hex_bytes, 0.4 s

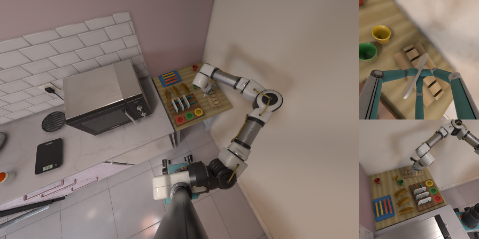R 244 814 604, 42 82 40, 70 -1 -72, 0, tips 0 -10 198, 3 4 198, -4 4 198. Base. Camera 1814, 0 92 38, 100 0 0

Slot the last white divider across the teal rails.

6D87306DFA1B7FC4EDD15800800800800800800800800800800800800
